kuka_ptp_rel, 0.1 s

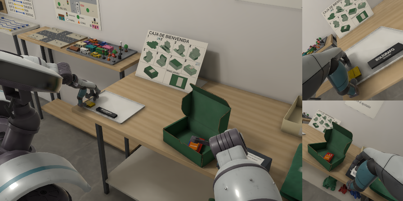R joints 101 68 -68 124 58 -54 46, 710 -209 166, 16 19 -97, 93 30 22, 49, tips 21 23 153, 29 93 155, 5 93 155. L joints 94 92 -80 103 65 -40 37, 641 644 13, 0 0 -100, -98 -21 0, 31, tips 24 -23 135, 24 -93 137, 8 -55 93. Torso joints 367. Base. Camera 8 -675 898, 53 66 -52, 77 -63 -1

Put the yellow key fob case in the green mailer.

R: GRIP(49.0)
L: PTP_REL {A1 -0.06, A2 -0.32, A3 0.04, A4 -0.43, A5 0.07, A6 0.05, A7 -0.16}
L: GRIP(31.2)
